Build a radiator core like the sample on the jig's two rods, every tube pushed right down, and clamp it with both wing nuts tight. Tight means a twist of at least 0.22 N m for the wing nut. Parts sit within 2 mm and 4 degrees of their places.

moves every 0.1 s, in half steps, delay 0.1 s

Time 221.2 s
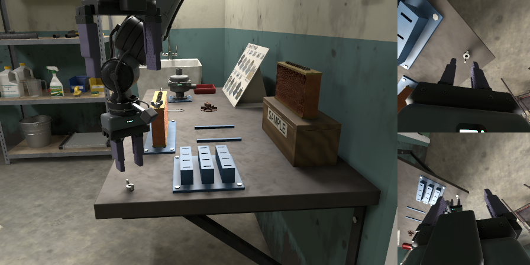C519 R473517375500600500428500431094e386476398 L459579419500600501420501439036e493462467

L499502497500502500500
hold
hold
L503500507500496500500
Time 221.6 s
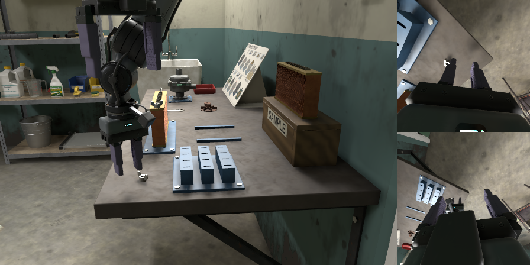C519 R473517375500600500428500431094e386476398 L459580417500600500419501442036e492462465

L508500514500492500500
L512500526500486500500
L514500537499482502500
L515500543499480502500
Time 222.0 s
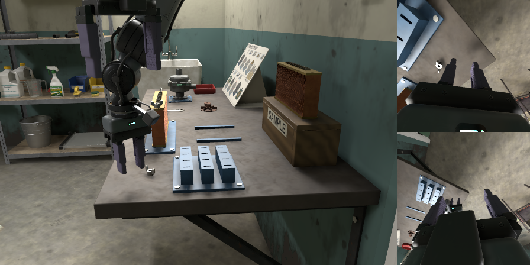C519 R473517375500600500428500431094e386476398 L460580419500600500421501438036e494462469

L518500540500480500500
L513500527500484500500
L508500517500490500500
L502500508
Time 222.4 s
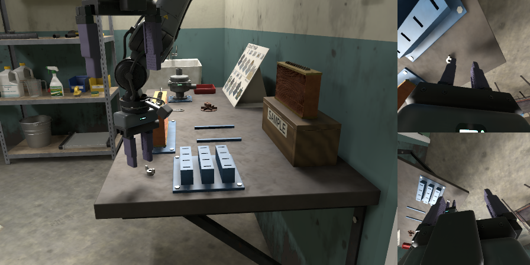C519 R473517375500600500428500431094e386476398 L463580428500600500432500427036e498462477

hold
hold
hold
L503504507
L506510516500500500497
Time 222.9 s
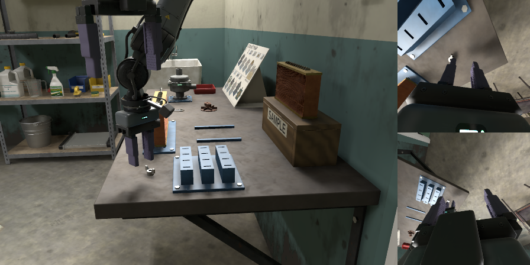C519 R473517375500600500428500431094e386476398 L464580430500600500434500425036e498462478

L512518529
L515526536
L514534530
L507540519
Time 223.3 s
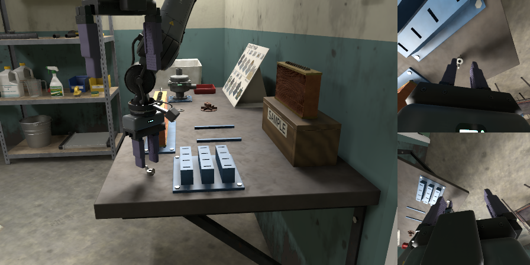C519 R473517375500600500428500431094e386476398 L467585436500600500434500425033e498462482

L502532508
L501520503
L501510498
hold
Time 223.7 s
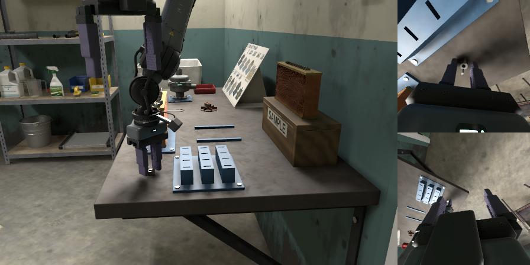C519 R473517375500600500428500431094e386476398 L467591438500600500434500425033e496464481

hold
L502500501500500500467
hold
L500500500
hold
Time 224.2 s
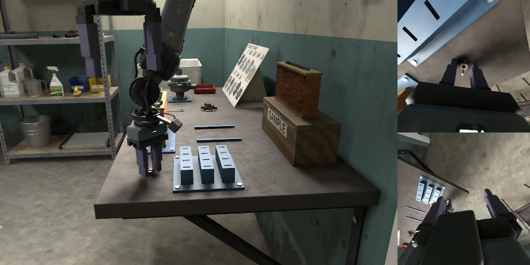C519 R473517375500600500428500431094e386476398 L467591438500600500434500425029e495464481

hold
hold
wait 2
L500488500
L501474503
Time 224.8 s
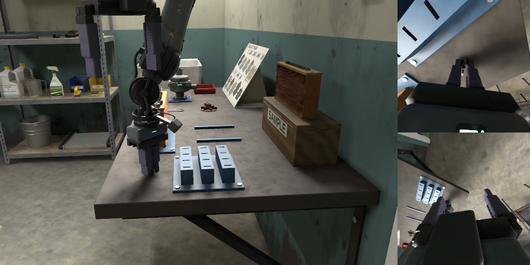C519 R473517375500600500428500431094e386476398 L467591438500600500434500425017e495464481

L500456514500498500500
L501438529500496500500e541468536
L501428548500496500500
L498422560500494500500
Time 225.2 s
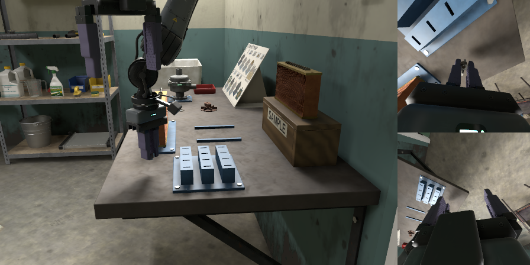C519 R473517375500600500428500431094e386476398 L467579442500600500435500424017e502460487

L497420564502492501500
L499420566502492501500
L498424570500494500500
L497430576500492500500
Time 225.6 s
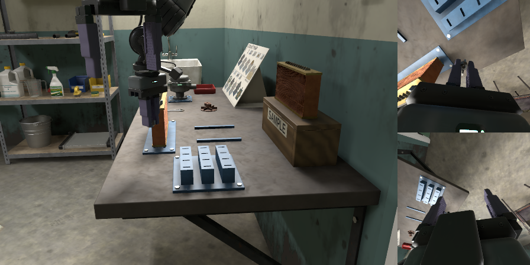C519 R473517375500600500428500431094e386476398 L467561457500600500440500420017e510450502

L497440583502490501500
L498450589502490501500
L497462595500490500500
L495474601500490500500
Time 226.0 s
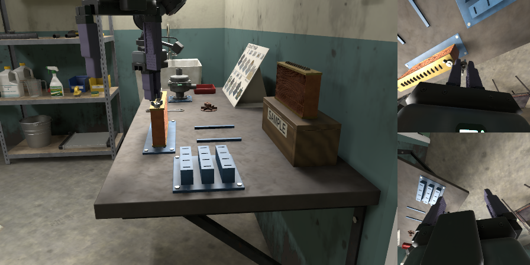C519 R473517375500600500428500431094e386476398 L466549475500600500445500416017e514438520

L495486601500490500500
L497494602500490500500
L497498602500488500500
L497500605498488499500
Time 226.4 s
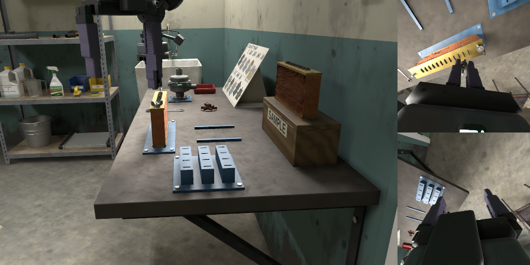C519 R473517375500600500428500431094e386476398 L465546498500600501452500412017e511426538

L497500605498490499500
L499500603500490500500
L498500600500488500500
L498502600500488500500
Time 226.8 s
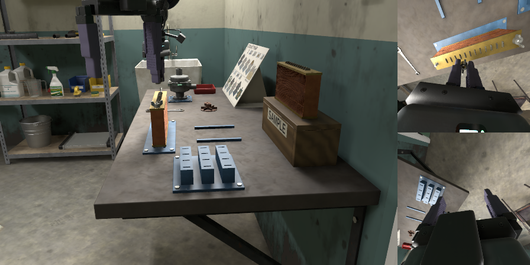C519 R473517375500600500428500431094e386476398 L465546521500600500460500408017e507416548

L497506591500490500500
L497512572500492500500
L498520541
L498522515
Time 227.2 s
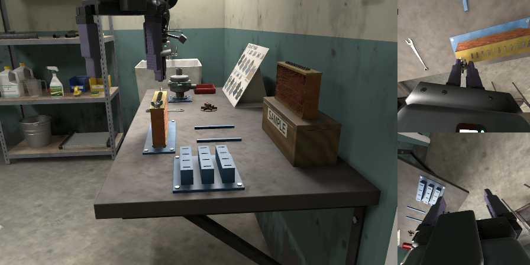C519 R473517375500600500428500431094e386476398 L464547538500600500466500406017e505413551

L499514502
hold
hold
hold
L500508500
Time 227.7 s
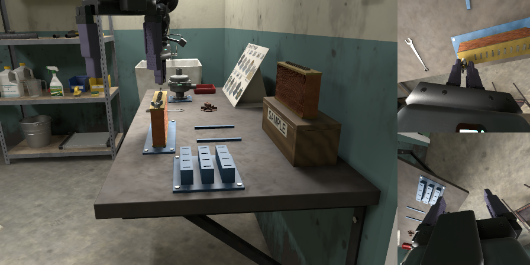C519 R473517375500600500428500431094e386476398 L464550540500600500467500406017e505416550

L500516500
L501520498
L500520500
L500518500
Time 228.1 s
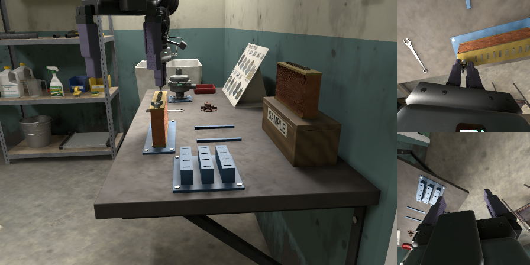C519 R473517375500600500428500431094e386476398 L464553540500600500467500406017e505419549

L500516500500506500500
L500508500500544500500
L501504498500584500500
L501504498500600500500
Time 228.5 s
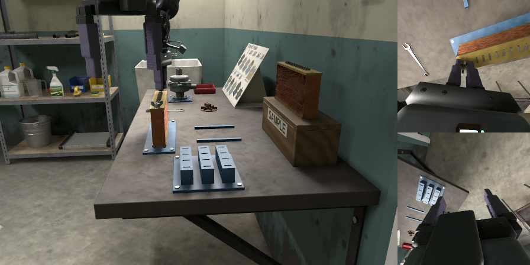C519 R473517375500600500428500431094e386476398 L464556540500600500453500411017e504421548

L501504498500596500500
L501504498500562500500
hold
hold
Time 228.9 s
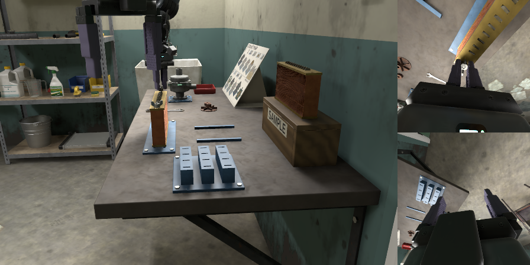C519 R473517375500600500428500431094e386476398 L464556540500600500411500454017e505422548

hold
L501504498500500500521
hold
hold
hold
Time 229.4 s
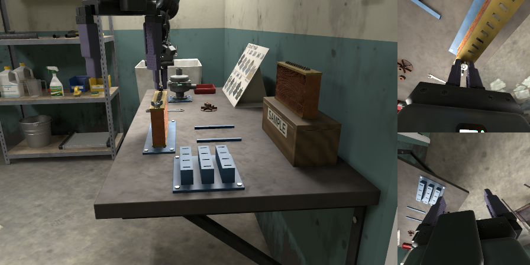C519 R473517375500600500428500431094e386476398 L464556540500600500409500458025e505422548

hold
hold
L500494514500498500500
L501486539500494500500
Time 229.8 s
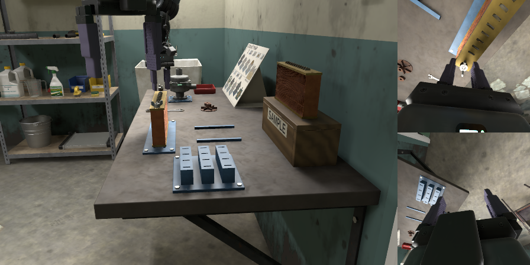C519 R473517375500600500428500431094e386476398 L464556540500600500410500457038e505422548

L507486549500492500500
L516492538500490500500
L528498520500490500500
L537500505501490498500
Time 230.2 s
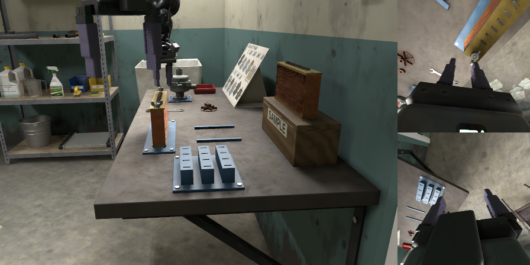C519 R473517375500600500428500431094e386476398 L465554548499600500412499452038e504419550

L542500486499490497500
L535500468498490499500
L523500456500488500500
L512502451500488500500
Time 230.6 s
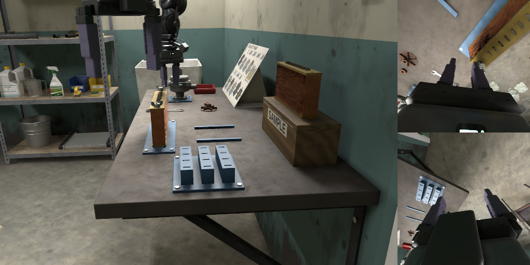C519 R473517375500600500428500431094e386476398 L473554545500600500416500445038e505415550

L490502463500490500500
L472502477500490500500
L464500494500490500500
L456500510499490502500
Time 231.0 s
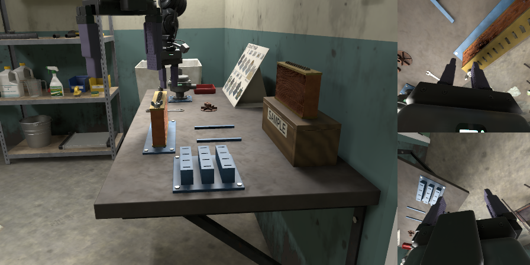C519 R473517375500600500428500431094e386476398 L471554539500600500421501439037e505417549

L456500529499490502500
L462500545500490500500
L478500550502490501500
L500500540500490500500
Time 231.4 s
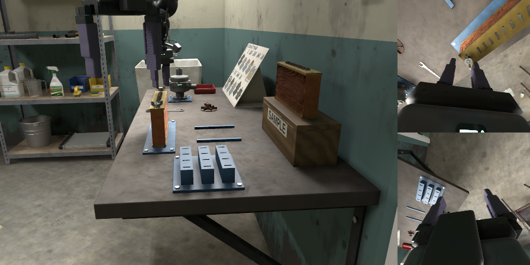C519 R473517375500600500428500431094e386476398 L463555545500600500426500432038e504420549

L520500529500490500500
L533500519503490499500
L545500500501490498500
L545500481501490498500
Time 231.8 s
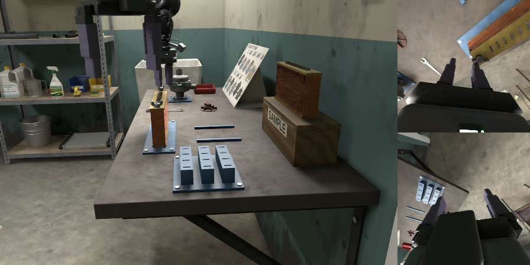C519 R473517375500600500428500431094e386476398 L467555550500600500432500427038e504418550

L537500464500490500500
L523500456500490500500
L500500462500490500500
L480502471498490499500
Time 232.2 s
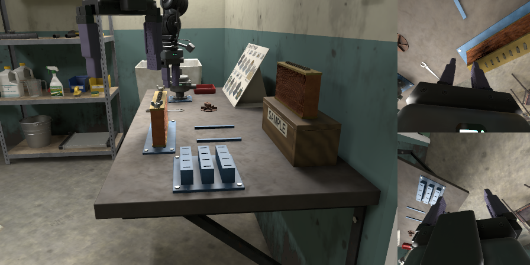C519 R473517375500600500428500431094e386476398 L473555543500600500438500422038e505415550

L467502481498490499500
L456502495499488502500
L450502516499490502500
L453500534500490500500
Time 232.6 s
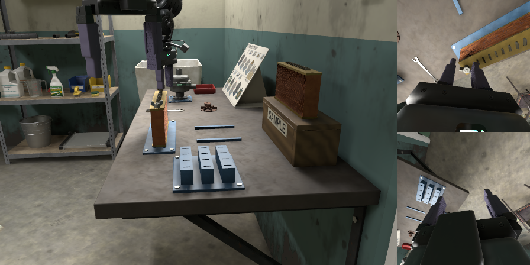C519 R473517374500600500428500431094e386476398 L467555541500600500444500417038e504418549

L466500542502490501500
L491500540500490500500
L510500532500490500500
L528500527502490501500
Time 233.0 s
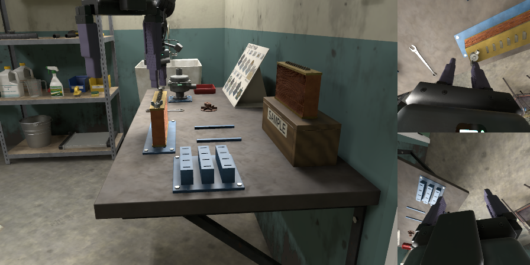C519 R473517374500600500428500431094e386476398 L461555548500600499451499413038e503421550

L542498512503490499500
L549498493501490498500
L544500476501490498500
L536502466501490498500
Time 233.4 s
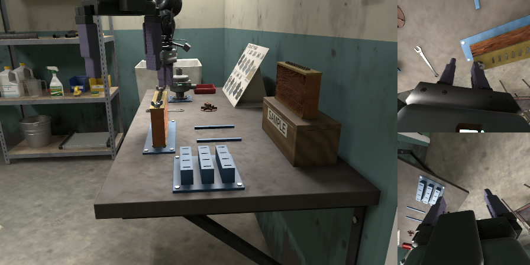C519 R473517375500600500428500431094e386476398 L469555549500600500458500409038e503418551

L511502464500490500500
L490500468500490500500
L472500473498490499500
L457500482497490501500
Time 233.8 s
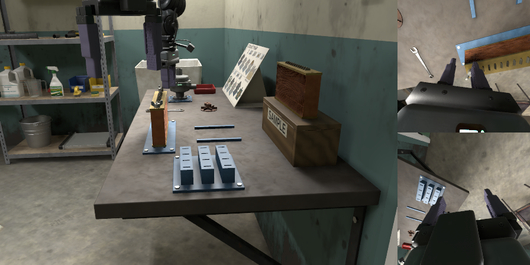C519 R473517375500600500428500431094e386476398 L471555543501600501465501406037e504417550

L457500494499492502500
L473500502499496502500
hold
hold
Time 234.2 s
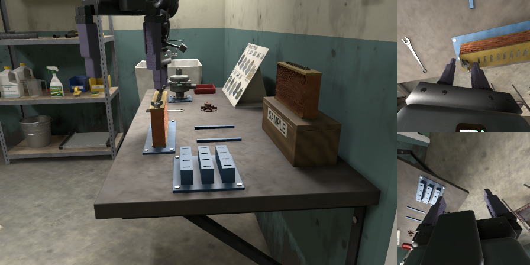C519 R473517375500600500428500431094e386476398 L464555542500600500469500405038e503420550

hold
L483500513500496500500
L467500526500492500500
L470502536502490501500
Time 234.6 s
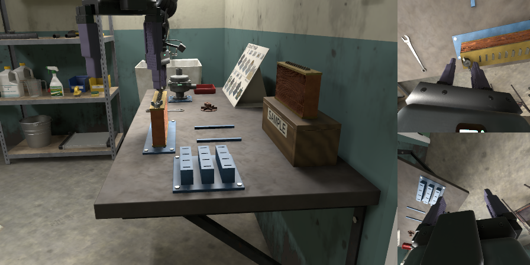C519 R473517375500600500428500431094e386476398 L462555543500600500471500404038e503421550

L490500534500490500500
L511500531500490500500
L530500528503490499500
L545500512501490498500
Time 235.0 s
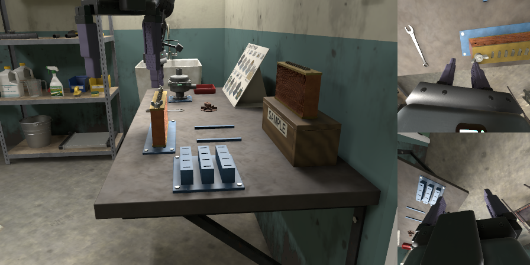C519 R473517374500600500428500431094e386476398 L460556549500600499478499402038e502422551

L552500497501490498500
L548500483501488498500
L533500471500488500500
L509500463498490499500
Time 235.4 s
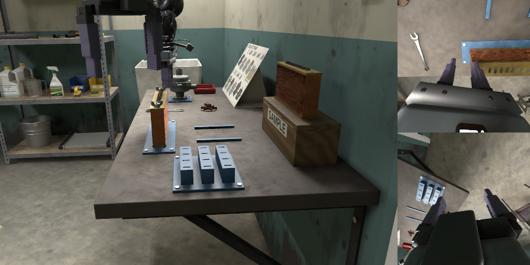C519 R473517375500600500428500431094e386476398 L469555550500600500486500401038e503417551

L492500464498490499500
L472500470498490499500
L459502479498490499491
L465506485e501522491
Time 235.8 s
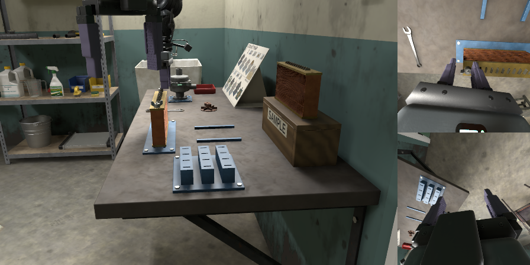C519 R473517375500600500428500431094e386476398 L467555543501600500494500400038e504418550

L479510484
L497508486499500502500
hold
hold
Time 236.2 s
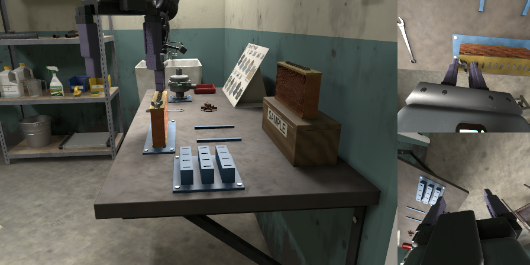C519 R473517375500600500428500431094e386476398 L464557540500600500496500400028e504422549

L500500500500500500472
hold
hold
hold
